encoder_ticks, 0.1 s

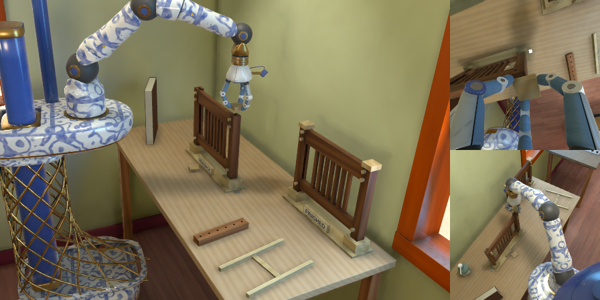R joints 35 41 24 74 -16 69 118, 575 -201 1045, 0 0 -100, -63 -78 0, 44, tips 0 -30 146, 27 15 146, -26 15 146. Torso joints 591. Base. Camera 6 -1686 1635, 30 85 -44, 95 -32 4
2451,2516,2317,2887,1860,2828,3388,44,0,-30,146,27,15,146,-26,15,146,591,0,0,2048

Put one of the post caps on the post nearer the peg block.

2454,2517,2338,2914,1842,2806,3393,29,0,-21,143,16,8,142,-15,8,142,590,0,0,2048
